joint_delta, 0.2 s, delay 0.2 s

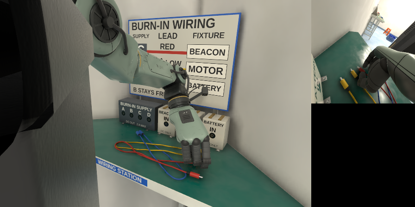R joints 46 15 59 -30 -99 145, 271 -379 8, -2 -17 -99, -99 11 1, 8, tips 22 37 129, 23 76 131, 8 52 89, -14 48 80. Torso joints 824. Base. Camera -172 -136 327, 93 -24 -28, -24 -97 2

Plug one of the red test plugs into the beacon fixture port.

R477429645467478395499t500500500i501500500m500500500r500500500 B500500500
